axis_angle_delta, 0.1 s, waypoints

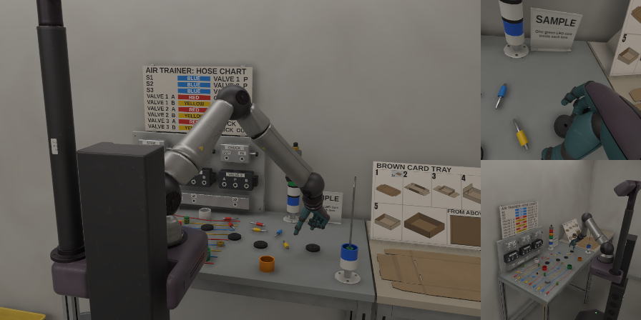R 541 -331 77, 12 34 -93, 82 -56 -10, 52, tips 15 1 125, 15 92 126, 7 44 74, -10 41 66, -21 39 59. Base. Camera -801 -381 641, 95 20 -24, 21 -98 1

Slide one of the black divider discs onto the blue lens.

position: 0.5 -3.3 0.8; rotation: 0.07 -0.92 -0.38 7.5; gripper: 5.3; thumb: 0.0 0.0 0.0; index: 0.0 0.1 0.0; middle: 0.0 0.0 -0.1; ring: 0.0 0.0 0.0; little: 0.0 0.0 0.0
base: 0.0 0.0 0.0
